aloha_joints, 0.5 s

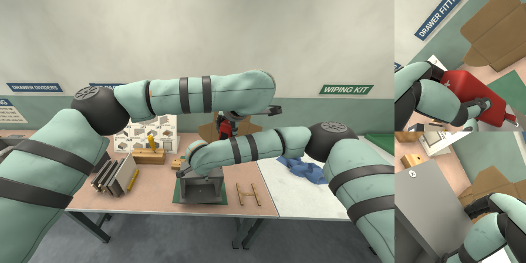R joints 95 33 -87 107 86 -104 121, 465 -17 192, 2 -21 -98, 99 11 -1, 74, tips 11 -3 105, 16 84 105, 2 84 105. L joints 111 21 -70 84 116 -130 146, 473 -78 370, 1 2 -100, -96 -29 -1, 26, tips 36 -19 101, 14 -62 105, 3 -55 103. Torso joints 289. Base. Camera 120 0 631, 81 3 -59, 3 -100 0
[1.939, 0.359, -1.229, 1.473, 2.028, -2.268, 2.551, 0.33, 0.036, -0.019, 0.101, 0.014, -0.062, 0.105, 0.003, -0.055, 0.103, 1.653, 0.575, -1.525, 1.870, 1.498, -1.817, 2.113, 0.92, 0.011, -0.003, 0.105, 0.016, 0.084, 0.105, 0.002, 0.084, 0.105, 0.289, 0.000, 0.000, 0.000]

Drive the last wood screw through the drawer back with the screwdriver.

[1.969, 0.369, -1.218, 1.458, 2.057, -2.272, 2.520, 0.19, 0.021, -0.060, 0.083, 0.016, -0.030, 0.093, 0.004, -0.046, 0.099, 1.641, 0.571, -1.531, 1.875, 1.475, -1.809, 2.107, 0.73, 0.016, 0.049, 0.097, 0.017, 0.048, 0.105, 0.004, 0.065, 0.104, 0.289, 0.000, 0.000, 0.000]
